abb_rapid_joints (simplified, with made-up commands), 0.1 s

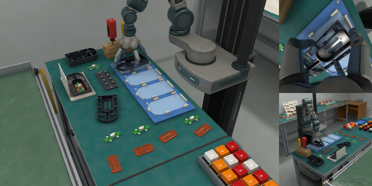R joints 81 -66 10 136 0 34 -109, 347 -232 866, 0 0 -100, -7 100 0, 92, tips 0 -56 157, 100 0 155, 0 55 158, -99 0 155. Torso joints 580. Base. Camera 913 941 1675, -37 -69 -62, -88 47 -1
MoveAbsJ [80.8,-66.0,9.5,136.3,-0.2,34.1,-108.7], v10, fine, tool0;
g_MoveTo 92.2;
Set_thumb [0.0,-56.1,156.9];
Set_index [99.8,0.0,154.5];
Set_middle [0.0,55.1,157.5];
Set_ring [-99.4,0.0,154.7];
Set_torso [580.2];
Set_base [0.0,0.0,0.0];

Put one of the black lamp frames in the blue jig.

MoveAbsJ [86.3,-68.3,10.3,135.8,0.1,34.0,-107.4], v300, fine, tool0;
g_MoveTo 77.1;
Set_thumb [0.0,-42.4,155.0];
Set_index [97.3,0.0,155.7];
Set_middle [0.0,33.5,153.5];
Set_ring [-97.2,0.0,155.7];
